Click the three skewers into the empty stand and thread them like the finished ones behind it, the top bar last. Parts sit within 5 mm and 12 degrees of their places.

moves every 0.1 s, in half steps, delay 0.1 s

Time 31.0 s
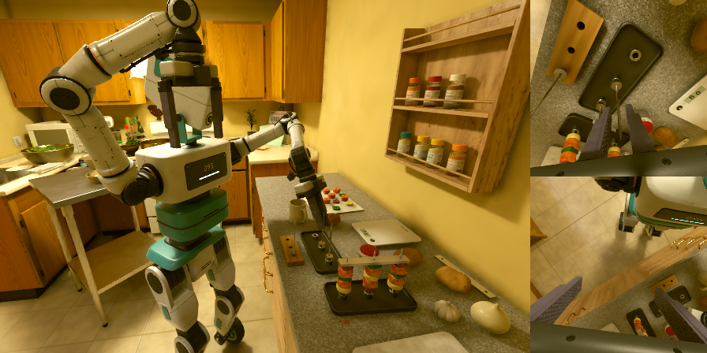C520 R459530396499600500553500585128e393498389 L551611438531591471568500573026e528534531

L496406498e482468508
L486410496e482468502
L458432490500502500500e482468494
L432460483e482470486
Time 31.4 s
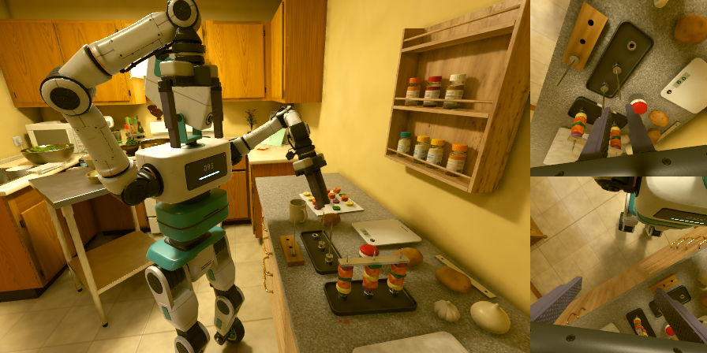C520 R459530396499600500553500585128e393498389 L547592437531591471568500573026e524527531

L416482479500502500500e482470478
L408498477500502500500
L410510477500502500500
L418520479500504500500
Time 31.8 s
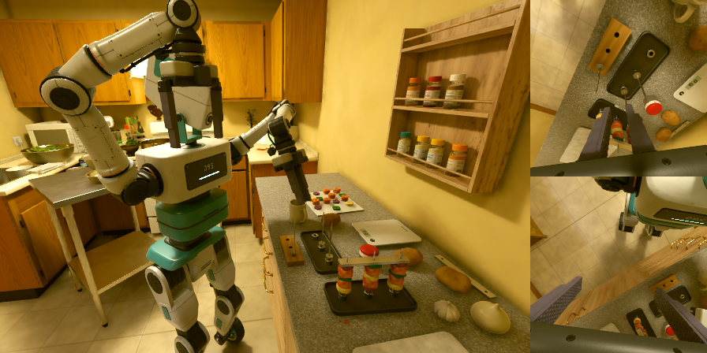C520 R459530396499600500553500585128e393498389 L527591432531590471569500572026e520521525

L446534488
L474542494
L492530498
L498512500
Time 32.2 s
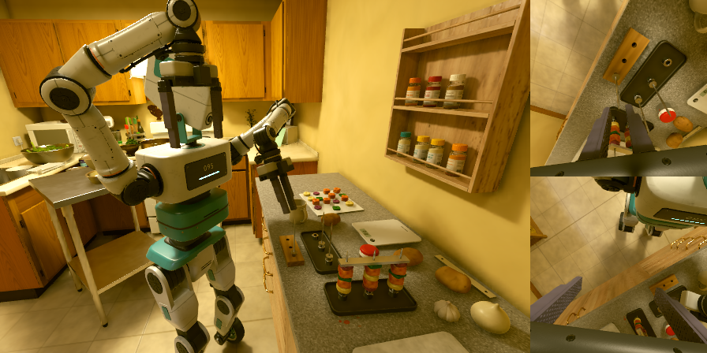C520 R459530396499600500553500585128e393498389 L519598430531590470570500571026e520521521

hold
hold
L506522496e502504492
L514548490e508514480
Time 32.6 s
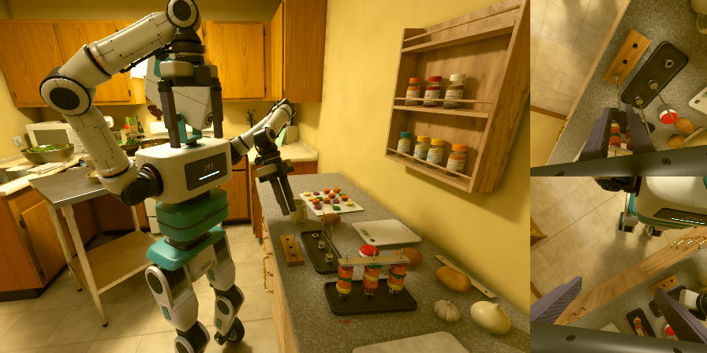C520 R459530396499600500553500585128e393498389 L520600430530590470570500571026e520521520

L516568484e514522472
L518578484e518530468
L516584486500500500500e518534466
L512586490e516536466
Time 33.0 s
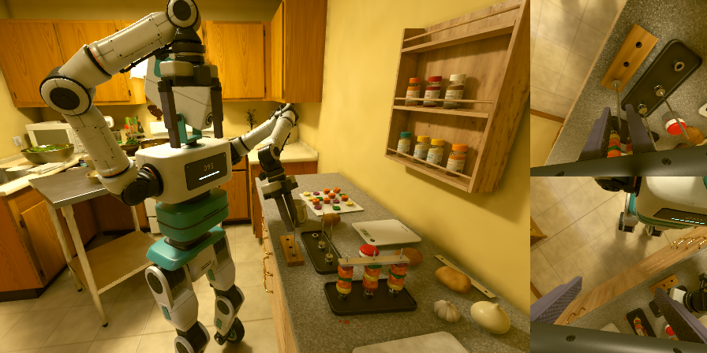C520 R459530396499600500553500585128e393498389 L524617427530591471570500571026e524528513

L506576494e514534472
L502564498e512528478
L500546500
L498530502
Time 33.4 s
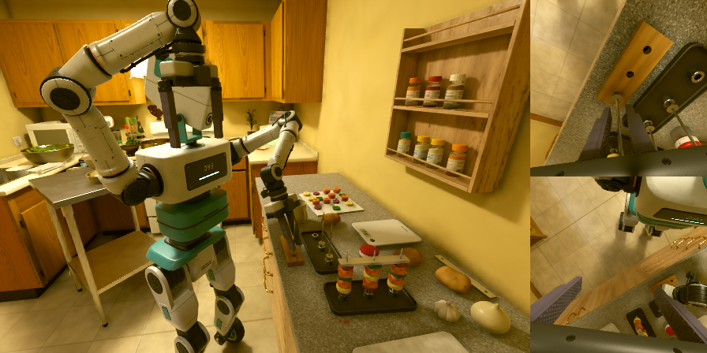C520 R459530396499600500553500585128e393498389 L525632426530591471570500571026e527534508

L498514500
hold
hold
L500498502500500500474
hold
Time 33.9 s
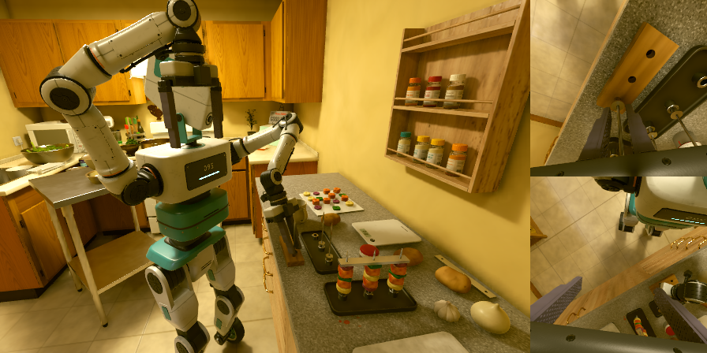C520 R459530396499600500553500585128e393498389 L524633426530591470570500571026e527535507

L500500500
hold
hold
hold
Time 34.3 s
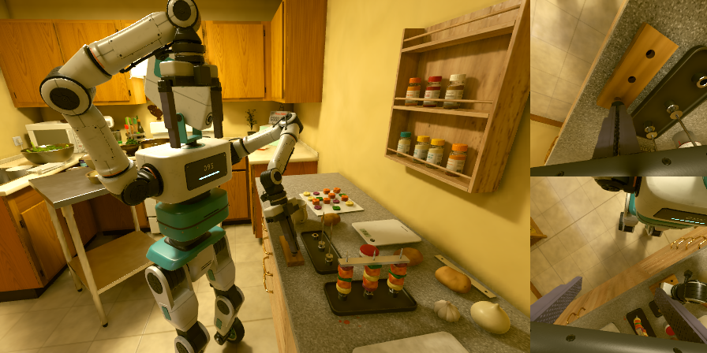C520 R459530396499600500553500585128e393498389 L524633426530591470570500571004e527535507

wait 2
L502474500
L504446504
L514428516500498500500
L528428534502496500500
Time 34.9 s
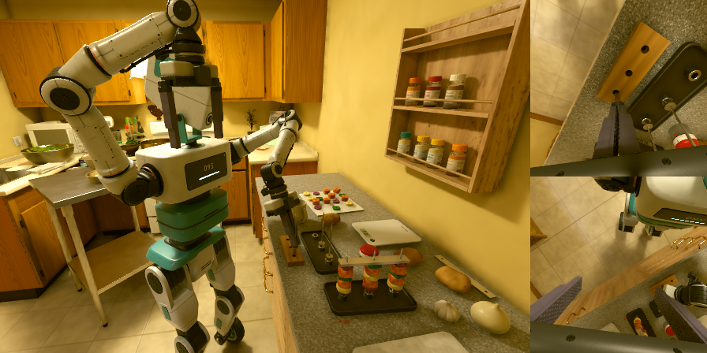C520 R459530396499600500553500585128e393498389 L525625427530591470570500571004e526532510

L544444552500492500500
L555466568500490500500e497496584
L559484576500490500500e497506584
L561496574502490500500e499514580
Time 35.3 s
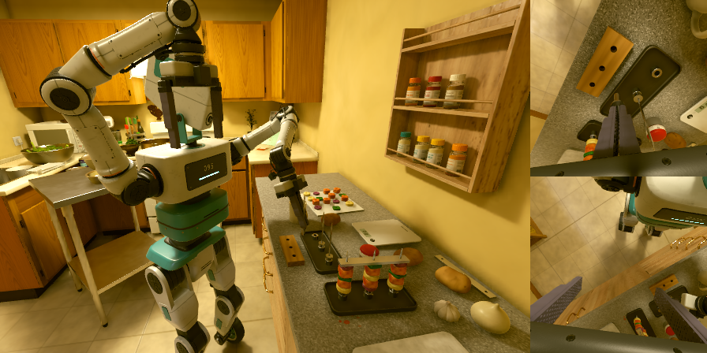C520 R459530396499600500553500585128e393498389 L537614442532591472565500576004e525530531

L559512572502490500500e505536574
L556526566500490500500e509550568
L540538548e508542544
L520542526502496500500e510534518
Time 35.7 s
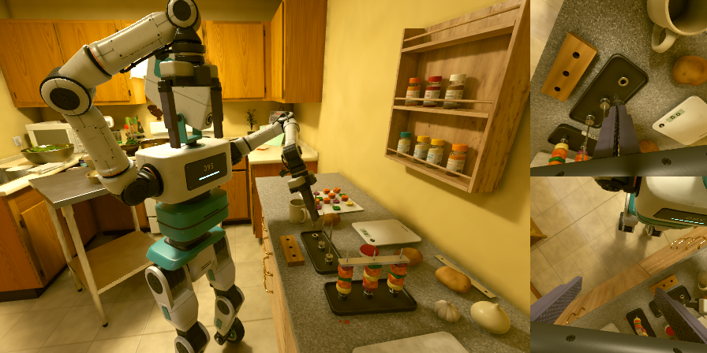C520 R459530396499600500553500585128e393498389 L548618455533591474560501580004e526536543

L506526510
L502508502500500498500
hold
hold
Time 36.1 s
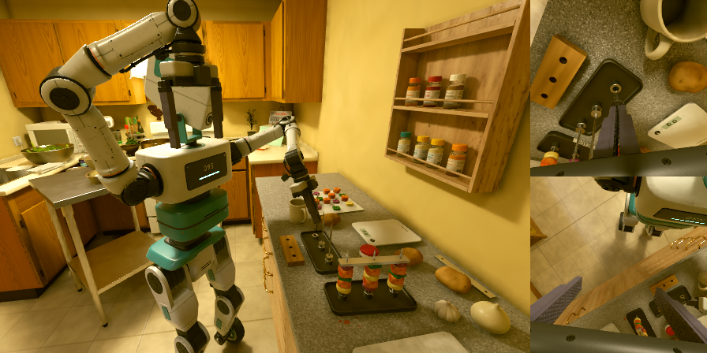C520 R459530396499600500553500585128e393498389 L549623457534591475560500580004e528541546

L498516498
L498530496
L498530498
L500522500e506518500
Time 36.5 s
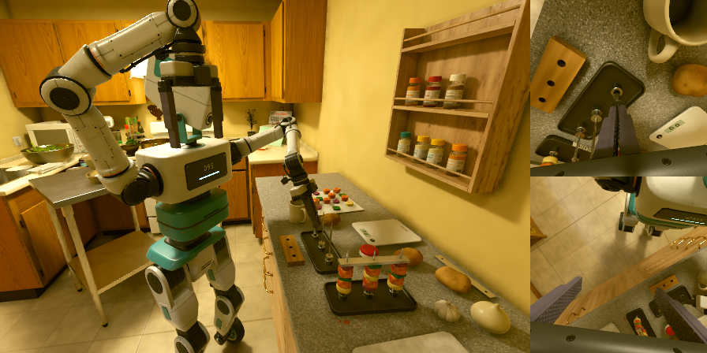C520 R459530396499600500553500585128e393498389 L549628456534591475560500580004e529543545

Le504516502
L500502500
hold
hold
L500512500
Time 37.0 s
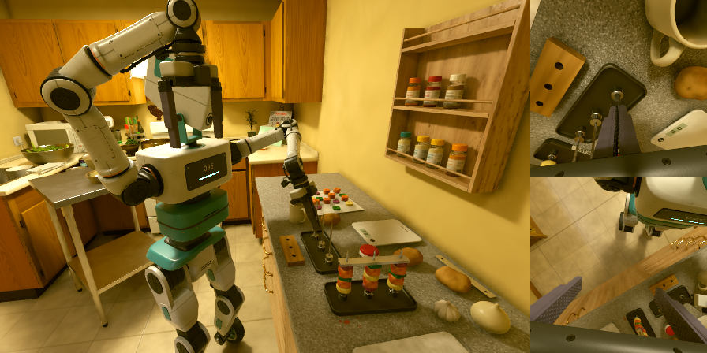C520 R459530396499600500553500585128e393498389 L549629456534591475560500580004e529545545

L500524500
L500524498
L500520498
L500528500
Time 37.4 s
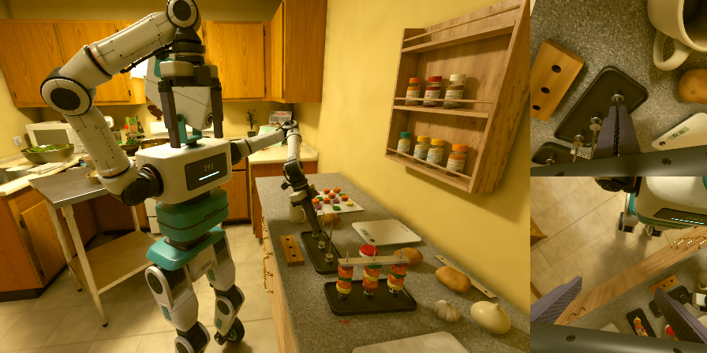C520 R459530396499600500553500585128e393498389 L549632456535590475560499580004e530546544

L500536500
L500536500500500504500
hold
hold
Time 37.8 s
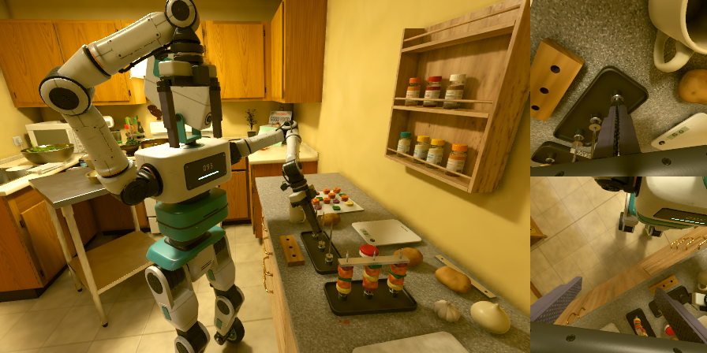C520 R458530397500600500553500585128e393498389 L549633456536590474559500580004e530547544

L498524500
L498514500
L498506500
L498498500
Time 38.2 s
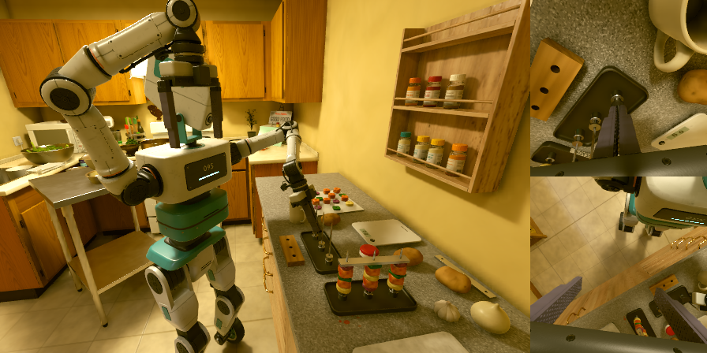C520 R459530396499600500553500585128e393498389 L549633456535590474560500580004e530547545

L500496498
L500496498
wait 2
L500496498502500502522
hold
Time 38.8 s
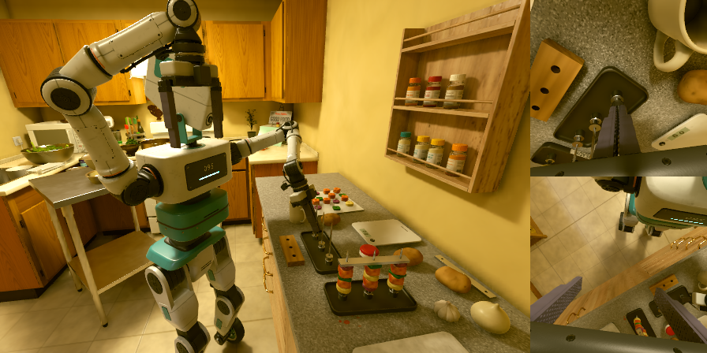C520 R459530396499600500553500585128e393498389 L549633457535590474560500580004e530547544

hold
hold
hold
hold
hold
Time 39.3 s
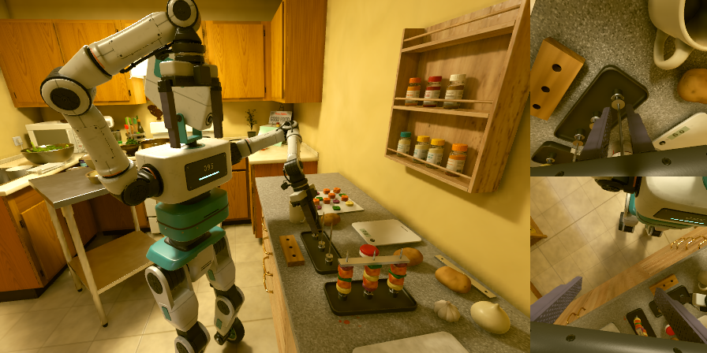C520 R459530396499600500553500585128e393498389 L549632456534591475560500580026e530547544

hold
L500470502
L500436502e486470514
L500412500e482462514
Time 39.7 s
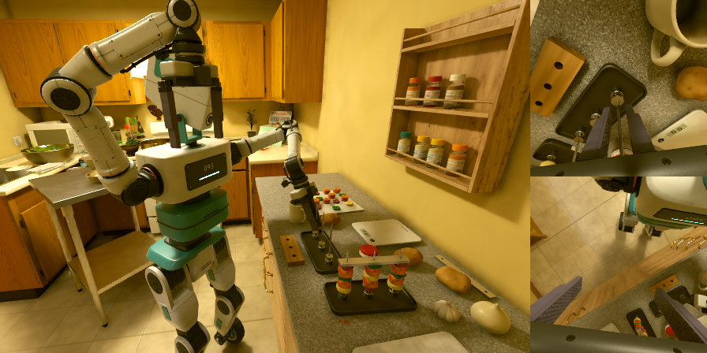C520 R459530396499600500553500585128e393498389 L550628456534591475560500580026e530546545

L500400498e482464514
L500396500e482466512
L498402506500496500526e480466512
L490430540502486504500
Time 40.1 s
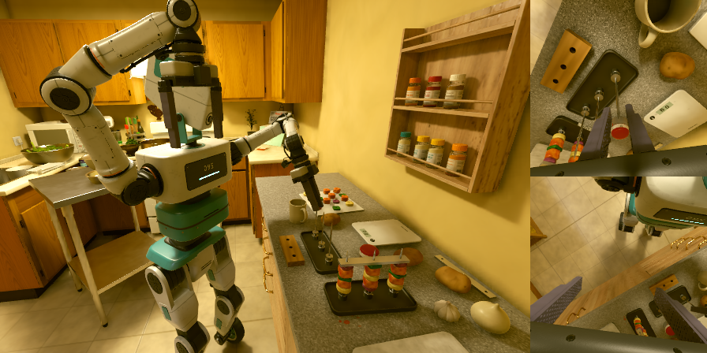C520 R459530396499600500553500585128e393498389 L549603457534591475559500581026e524536549

L479462578506476508500
L475492600506468510500
L475510606506466510500
L477518608506464510500
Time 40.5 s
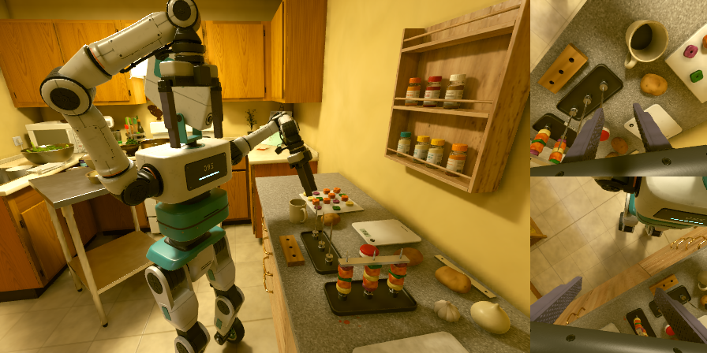C520 R459530396499600500553500585128e393498389 L544599477532594485540501592052e519539562

L479520606506464512500
L483520606504464512500e468548564
L489520606504464512500
L493518604504464512500
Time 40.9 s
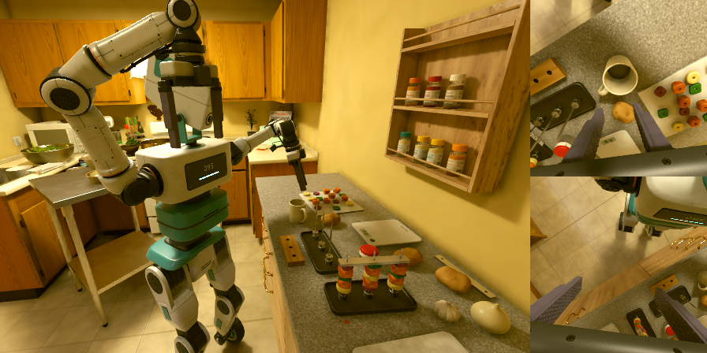C520 R459530396499600500553500585128e393498389 L540603500526596495514501599052e512551576

L499518604502464512500
L505518602502464512500
L511520602502464512500
L517520602502464512500
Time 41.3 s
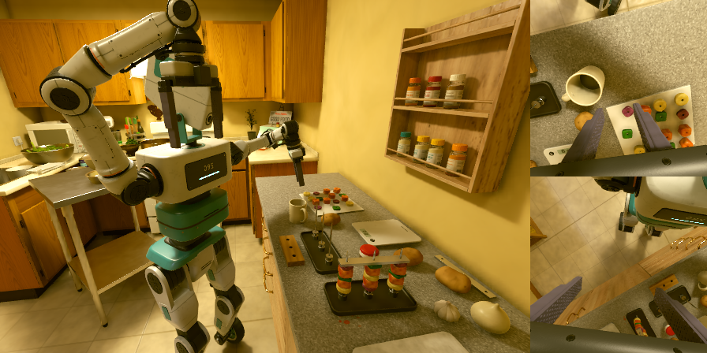C520 R459530396499600500553500585128e393498389 L541606522518598501488501599052e503568586

L523518600500464512500
L533518598498464512500
L539520596498464512500e474516514
L543528594500466510500e476498514
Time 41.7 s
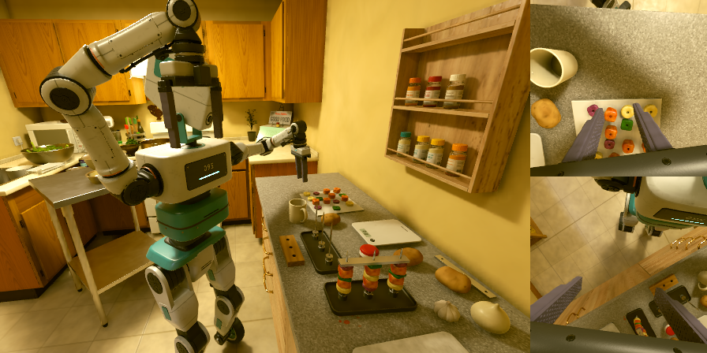C520 R459530396499600500553500585128e393498389 L548610543507600501462501592052e496577590

L541538590500466508500e478496512
L539554582498470506500e476500512
L533570568498476506500e482504508
L522572544500484504500
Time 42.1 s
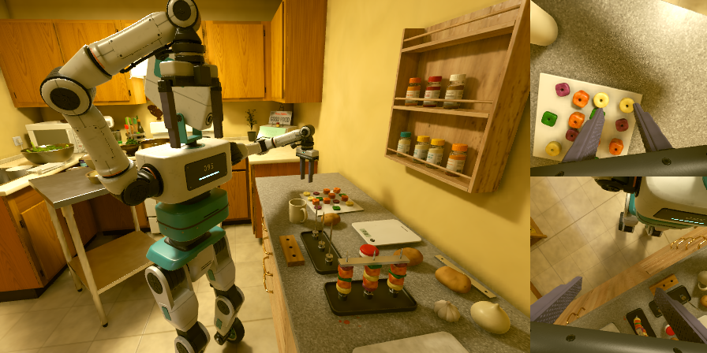C520 R459530396499600500553500585128e393498389 L556621560500600499443500582052e492577592

L512562522502492500500
L504536510502496498500
L500512504
L500502502
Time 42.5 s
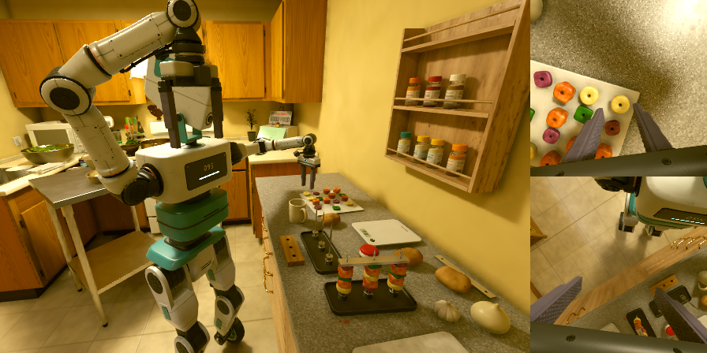C520 R459530396499600500553500585128e393498389 L557630563500600500440500580052e490577593

hold
L502504500
L500526502
L498550504
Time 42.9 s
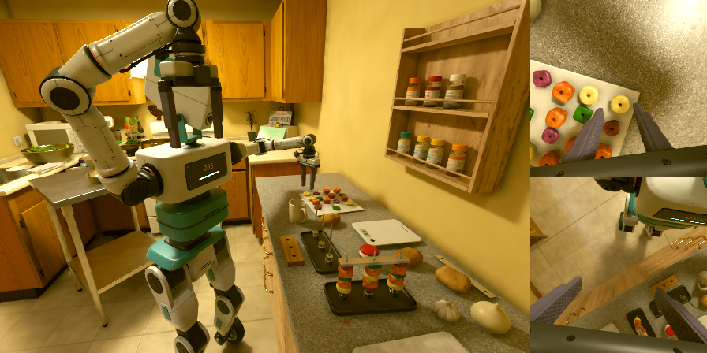C520 R459530396499600500553500585128e393498389 L557632564500600500440500580052e490577593

L496552504
L498540500500502498497
L500524500e498506500
L500512500500500500500e498508500
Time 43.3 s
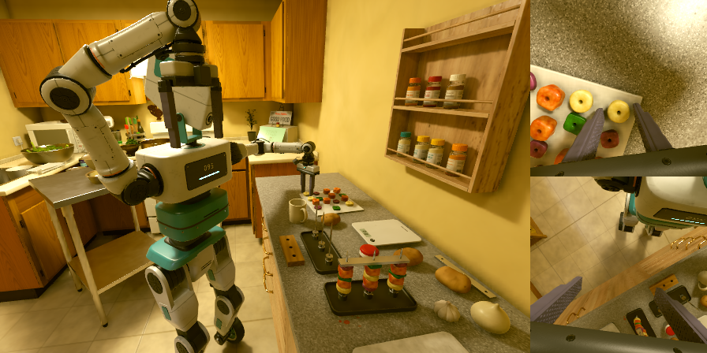C520 R459530396499600500553500585128e393498389 L557641564500600500440500580049e488578594

L500504500500500500497
L500500500500500500500
L500498500500500500497
hold
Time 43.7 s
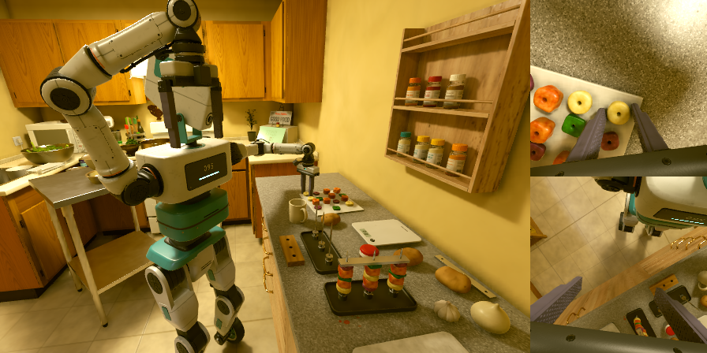C520 R459530396499600500553500585128e393498389 L557641564500600500440500580043e488579594

L500500500500500500497
hold
L500500500500500500497
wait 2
L500470500
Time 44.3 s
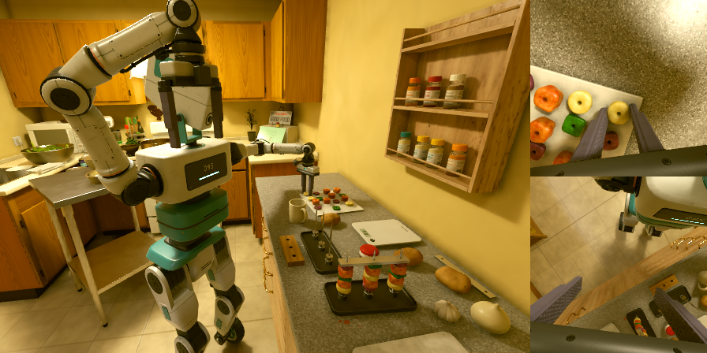C520 R459530396499600500553500585128e393498389 L557641564500600500440500580039e488579594

L500438498
L500414488
L500404476500502500500
L498408456500504500500
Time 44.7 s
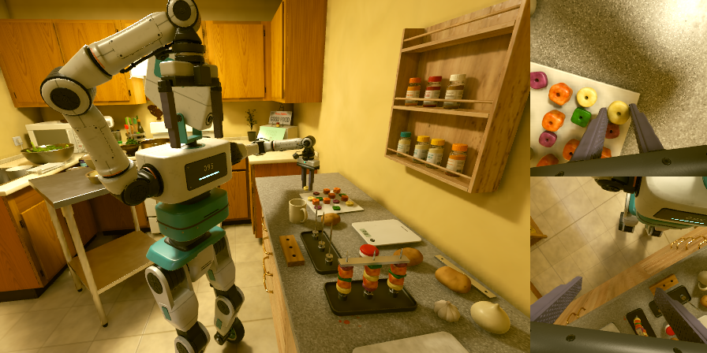C520 R459530396499600500553500585128e393498389 L557627562501600500440500580039e491576593

L498418438500506502500
L499430424500508502500
L497442414500510500500
L497454406500510500500
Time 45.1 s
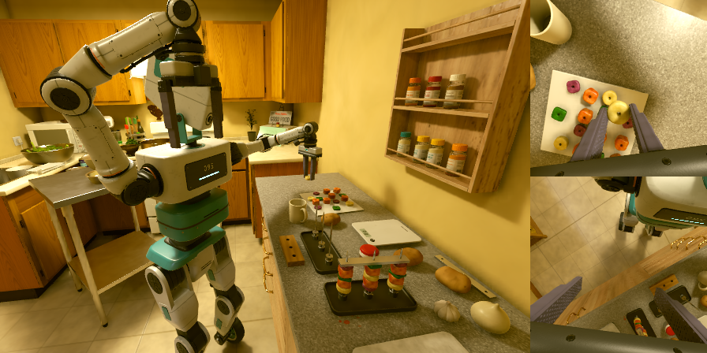C520 R459530396499600500553500585128e393498389 L556611550500600500444500583039e498571589

L497464402500510502500
L499470400498510502500
L499476398498512500500e544452454
L497480396498512500500
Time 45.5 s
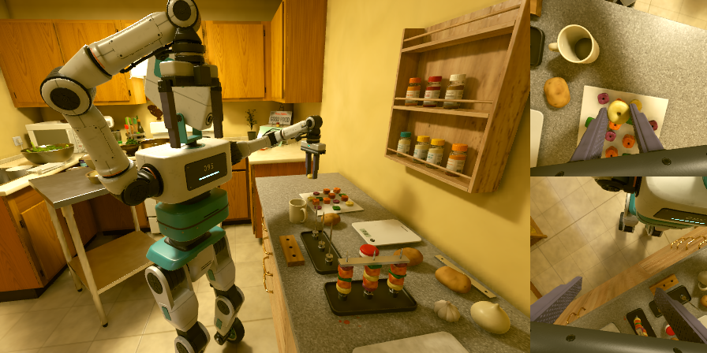C520 R459530396499600500553500585128e393498389 L556602526500600500452500588039e512560578

L497482396498510500500
L497490396500510500500
L499492396500512500500
L497492396498512500500
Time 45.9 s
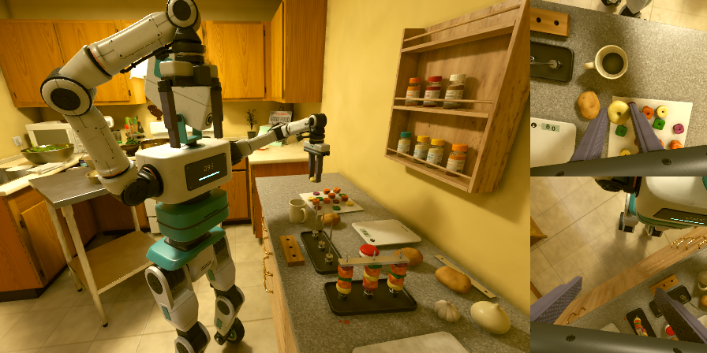C520 R459530396499600500553500585128e393498389 L555598503500600501459499591039e522550564

L497494394498510498500
L497498394498510500500
L499500396498512500500e525474416
L499500396498512500500e519474414
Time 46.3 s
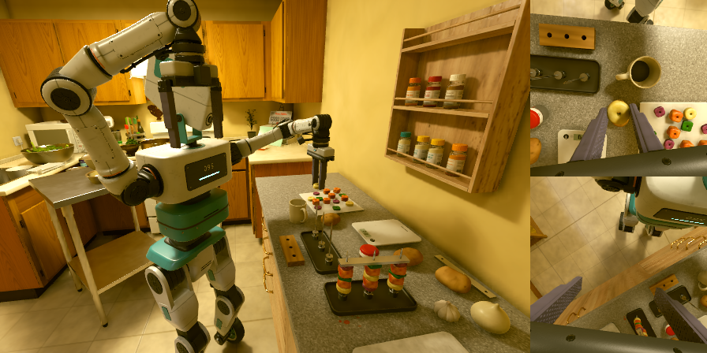C520 R459530396499600500553500585128e393498389 L554597479500600501467499594039e529544545

L497498396498510498500
L497500394498510498500
L497500394498512500500
L499500394498512500500
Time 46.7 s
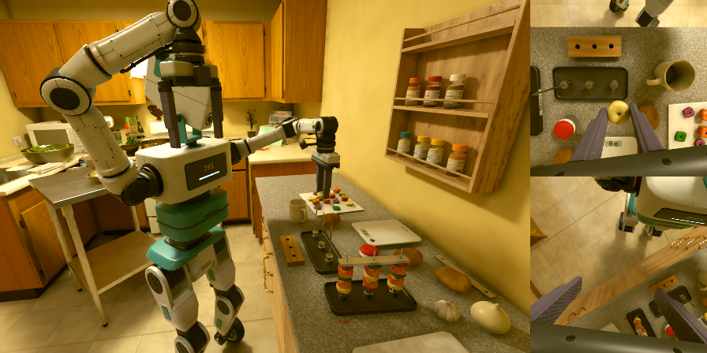C520 R459530396499600500553501585128e393498389 L553597456500600500475500597039e531541523

L499500396500512498500
L497500396500512498500
L497500398498510498500
L499504414498508498500
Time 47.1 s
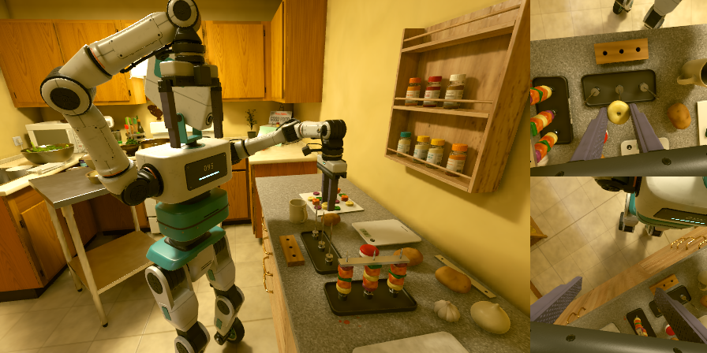C520 R459530396499600500553501585128e393498389 L553597432500600501484499599039e528542499

L500506438498506498500
L502504468498504500500
L502500490
hold
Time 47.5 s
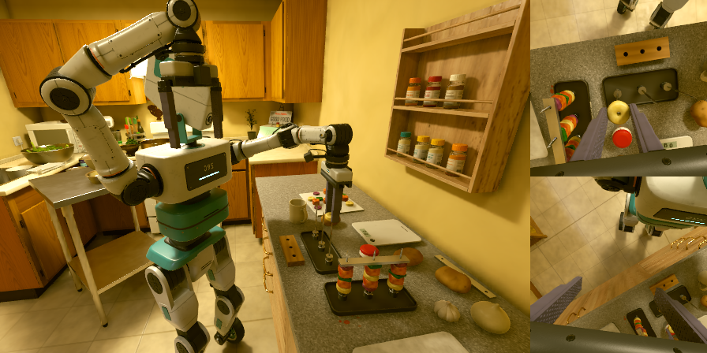C520 R459530396499600500553500585128e393498389 L552598421500600500488500599039e524544489

hold
L500500502500500498500
hold
L500504500
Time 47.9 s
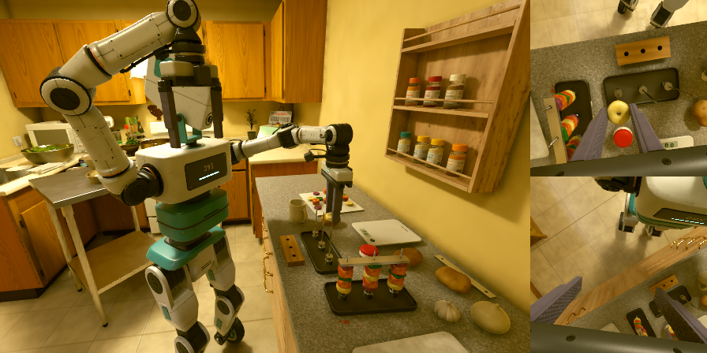C520 R459530396499600500553500585128e393498389 L552598421500600500488500599039e524544490

L500514500
L500524500
L500528500
L502536500
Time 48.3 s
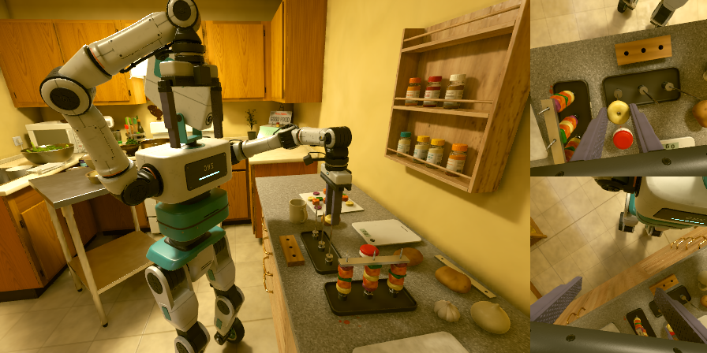C520 R459530396499600500553500585128e393498389 L552601421501600500488500599039e525545490

L502550500
L500568500e510522506
L498584500
L500586500
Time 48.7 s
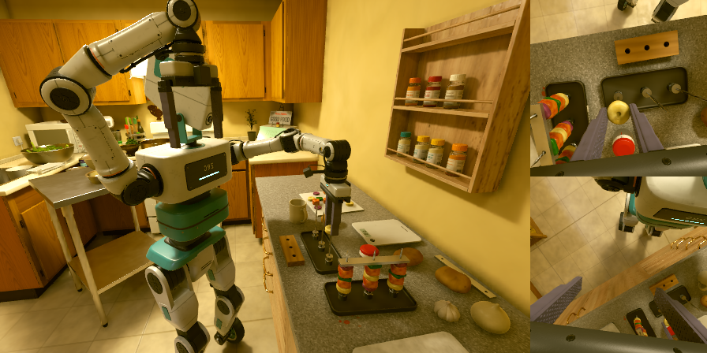C520 R459530396499600500553500585128e393498389 L552615421501600500488500599039e528551492

L500582502
L500568502
L500548502
L500528500
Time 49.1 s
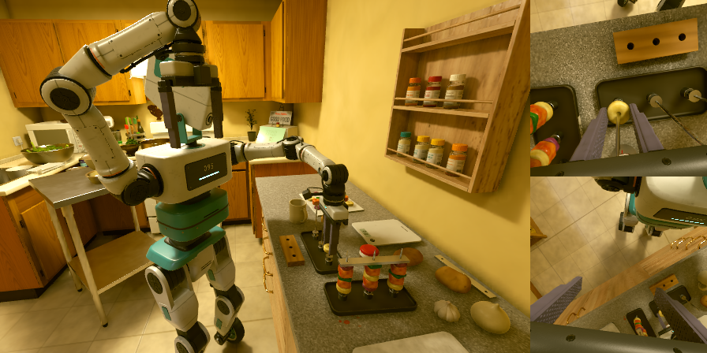C520 R459530396499600500553500585128e393498389 L552630421501600500488500599039e529557492

hold
hold
hold
L498500502500500500511
hold
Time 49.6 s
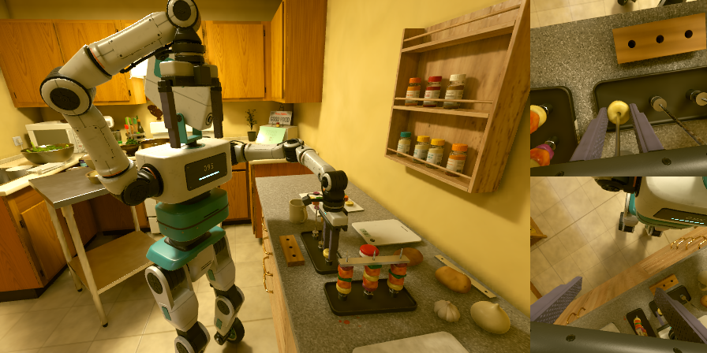C520 R459530396499600500553500585128e393498389 L552634421501600500488500599039e529559492

hold
hold
L500500500
hold
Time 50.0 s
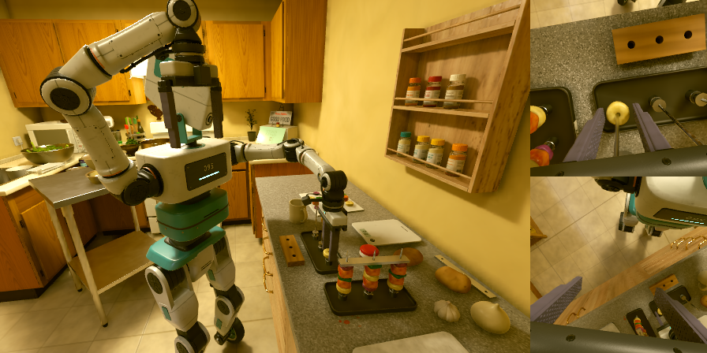C520 R459530396499600500553500585128e393498389 L552634421501600500488500599050e530559492

hold
hold
L500466500
L500432500
L500408500
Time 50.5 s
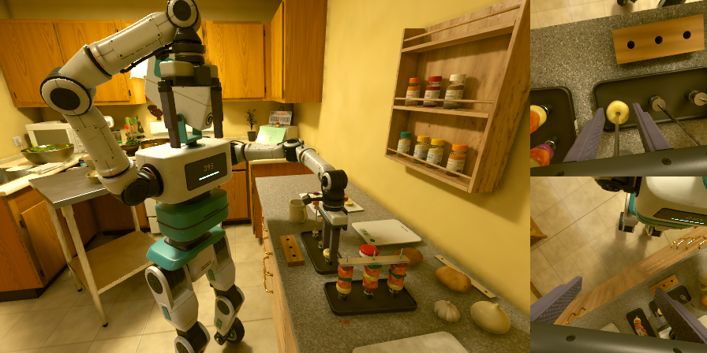C520 R459530396499600500553500585128e393498389 L553629421501600500488500599050e529555492

L500396500
L502392504502498500500
L508400514502494500500
L528432544500484500500
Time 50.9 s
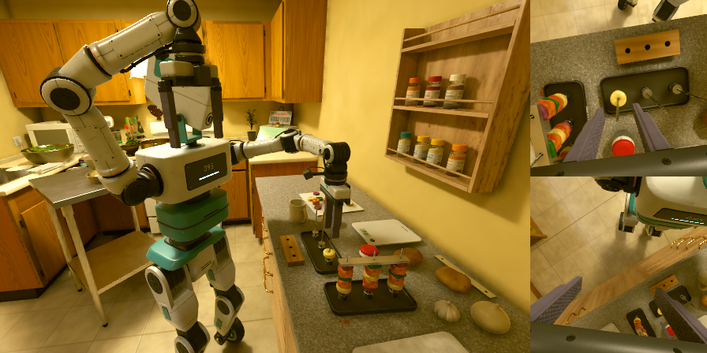C520 R459530396499600500553500585128e393498389 L553606421501600500487500599050e526545492

L549468576500472500500
L559492592500466502500
L557500594500466502500e517492574
L551500596500464500500e515494576
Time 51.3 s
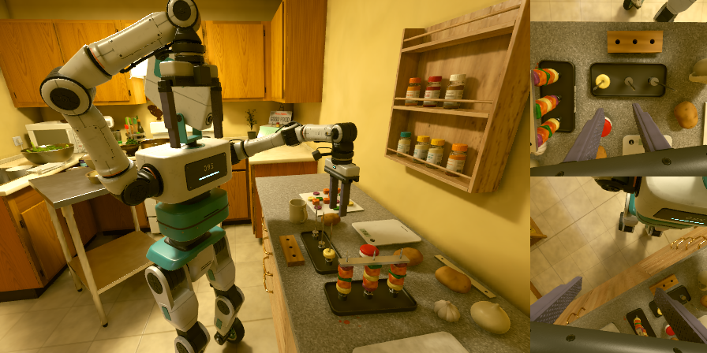C520 R459530396499600500553500585128e393498389 L562599435500600500469500595050e529544502

L545498598500464500500e513500576
L543500600502464500500
L539502602502464500500
L533500604500462500500
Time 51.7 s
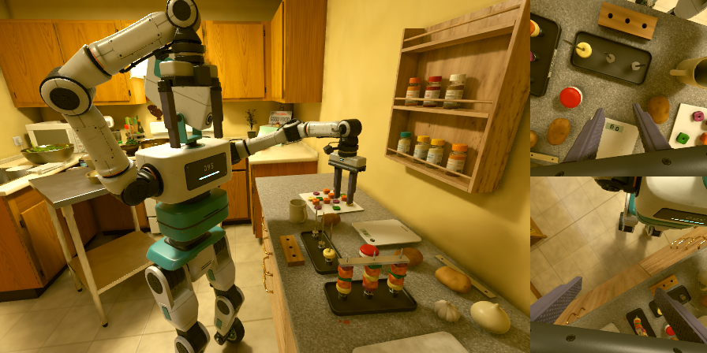C520 R459530396499600500553500585128e393498389 L574599460500600500441500581050e532544524

L525500606500462500500
L517500608502462500500
L509500608502462500500
L497500606500464500500
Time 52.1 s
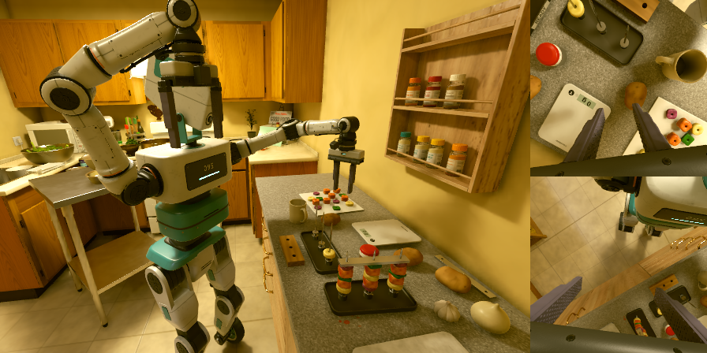C520 R459530396499600500553500585128e393498389 L579599484500600500420500560050e530546543

L487500606500464500500e471508586
L477500606502464500500
L467502604502464502500
L461514602500466502500
